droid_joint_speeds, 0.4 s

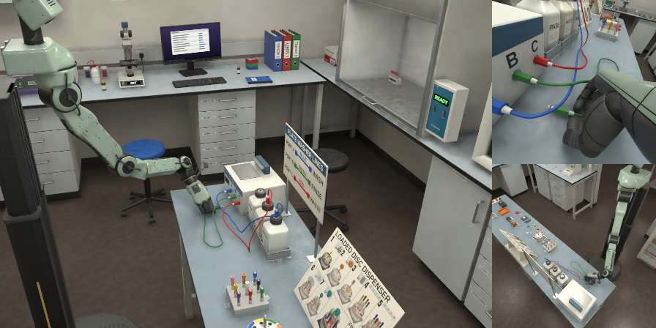R joints -29 24 51 -44 -79 137, 646 134 -2, 40 1 -92, 2 -100 0, 7, tips 23 38 128, 23 76 131, 8 52 90, -13 48 80. Torso joints 825. Base. Camera 242 -1668 1208, 27 85 -46, 95 -30 1

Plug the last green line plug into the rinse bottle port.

[0.04, 0.09, -0.01, 0.13, -0.16, -0.28, 1.00, 0.002, 0.015, -0.006, 0.003, -0.013, -0.005, 0.002, -0.003, -0.010, 0.000, 0.001, -0.011, 0.000, 0.000, 0.000, 0.000]
